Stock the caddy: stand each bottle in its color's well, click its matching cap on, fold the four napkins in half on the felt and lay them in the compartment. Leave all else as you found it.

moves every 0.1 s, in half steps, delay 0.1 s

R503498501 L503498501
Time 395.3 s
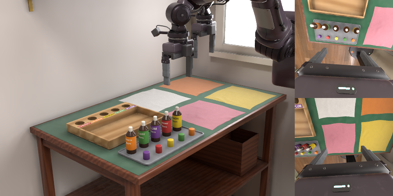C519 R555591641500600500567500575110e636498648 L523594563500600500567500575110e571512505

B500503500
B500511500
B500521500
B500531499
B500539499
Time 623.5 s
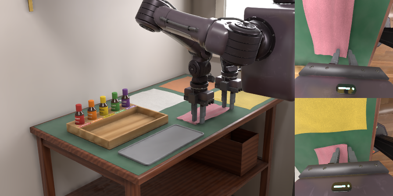C519 R581649638500600500571500430026e640551671 L546649602500600500571500430026e504538557

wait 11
R500500500
hold
hold
hold
R501498497500500500490 L501498497500500500490
hold
hold
hold
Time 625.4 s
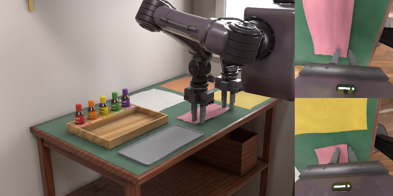C519 R582649638500600500571500430026e640551671 L546649602500600500571500430021e504538557

hold
hold
hold
hold
R499498498500500500484 L501500497500500500492
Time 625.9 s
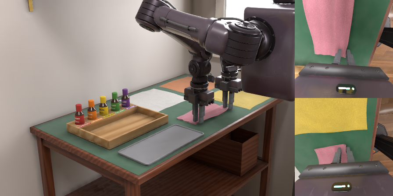C519 R581649638500600500571500430016e640551671 L546649602499600500571500430016e504538557

L501500497500500500492e501498502
L501498497500500500492e500494500
Le500496500
L501500497500500500495
hold
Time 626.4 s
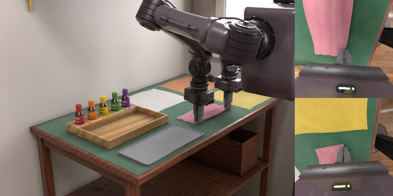C519 R581649638500600500571500430002e640550671 L546649602500600500571500430002e504538557

hold
hold
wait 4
R494490502 L494490502
R488480508 L487480509
R484470515 L484470515
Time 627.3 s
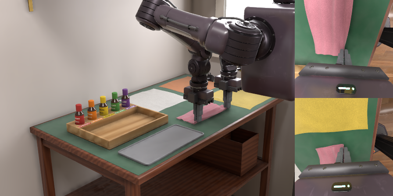C519 R580647639500600500571500430002e640550671 L545647603500600500571500430002e504536557

R481464519 L481464519
R478460521 L476460522
R476458522e482464495 L473458522
R473456522e479452492 L475456523502500499500
R473454522e483454492 L476456522
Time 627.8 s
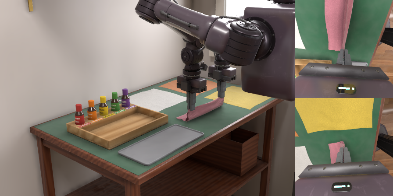C519 R574636646500600500571500430002e638541670 L538636610500600500571500430002e504531554

R476454522e485460491 L475454521
R478454521e486470492 L477454519
R478454521e485470491 L478454521
R479452518500498500500e485462488 L480452520
R480450517e484464486 L480450517
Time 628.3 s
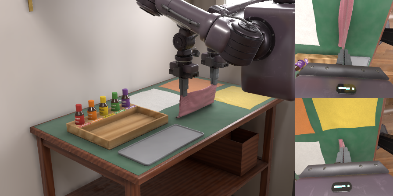C519 R567623652500600500571500430002e636531667 L532623616500600500571500430002e506524552

R481450515 L481450515
R486458511e488472489 L486458511
R489466509e487468487 L489466509
R491474508e488478489 L492474505
R493480504 L495482503
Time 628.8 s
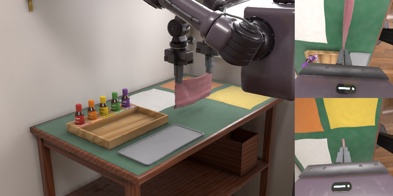C519 R563613656500600500572500430002e634523664 L528613620500600500571500429002e508519551

L498490501
hold
hold
hold
hold
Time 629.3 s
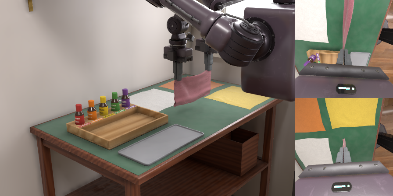C519 R563612657500600500572500430002e634523664 L527611621500600500571500430002e509519551

R501498497
hold
B500501500
B500510500
B500525500
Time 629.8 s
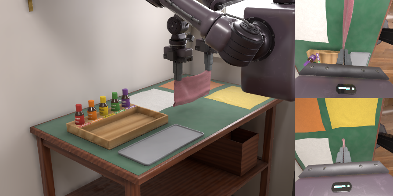C519 R562612656500600499572500430002e633523662 L527611620500600500571500430002e507519550

B500538500
B500545501
B500543501
B500532500
B500515500
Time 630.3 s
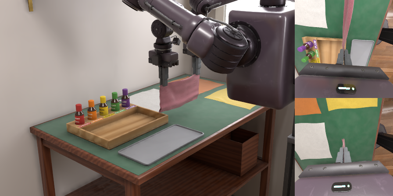C519 R546611638501600501572500430002e618523647 L510611602501600501571500430002e493519534

hold
hold
hold
hold
hold
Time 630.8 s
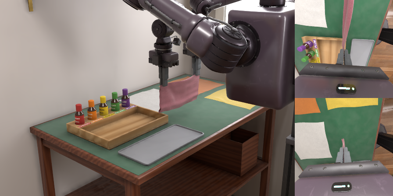C519 R547612640500600500572500430002e619523646 L512611604500600500571500430002e493519534

hold
hold
hold
hold
hold
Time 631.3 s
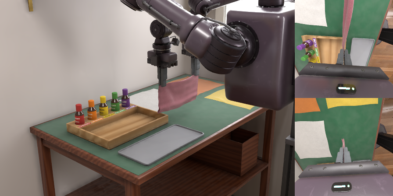C519 R547612639500600500572500430002e618523646 L512611603500600500571500430002e493519534

R489498486 L489498486
R479498475 L479500475
R470500467 L471500466
R463500460 L464500459
R459500455 L459500455500498500500
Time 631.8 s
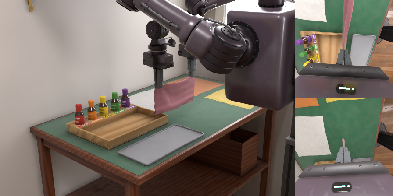C519 R540612633500600500572500430002e611522645 L505612597500600500571500430002e488519527

R457498454 L458500453
R457498454500498500500 L457500451e482498457
R455500452 L457500451e485496455
R455500452 L457500451e486498456
R458500453 L457500451500498500500
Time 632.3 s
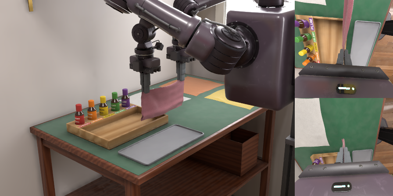C519 R528612620500600500572500431002e596521641 L493612584500600500572500430002e483518513

R457500454 L457500451
R457500454 L458500453
R457500454 L458500453
R457500454501498502500 L458500453
R457498454 L458500453498498501500
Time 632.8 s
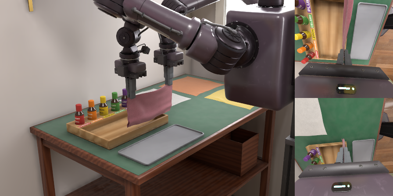C519 R515612608500600500573500431002e582522633 L481612571500600501572500431002e480520499

R460500456e455500462 L459500455e497502466
R466500462 L465500460e501500471
R473498469 L473498469
R482500479 L482498479
R489500486 L489498486
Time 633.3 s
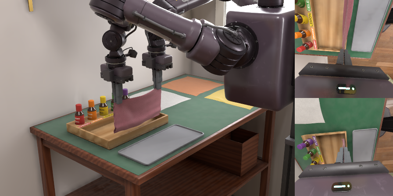C519 R505613598500600501573500431002e572522625 L471613561500600500573500431002e479521490

R496498493 L496498493
R501498497 L501498497
hold
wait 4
R507498503 L504498502
hold
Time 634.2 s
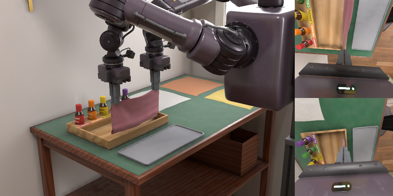C519 R504613597500600500573500432002e572522624 L470613560500600500573500431002e479521490

hold
hold
hold
hold
R501506502 L503504501
R499514503 L502512503
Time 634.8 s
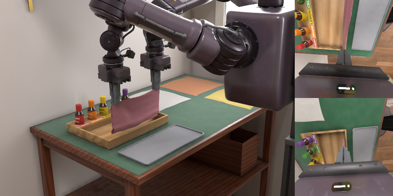C519 R505613597500600500573500432002e572523624 L470613560500600500573500431002e479521490

R499520503 L499520503500498500500
R498524504 L498524504
R496528505 L496526505
R496528505 L497526507
R492522510 L492524510
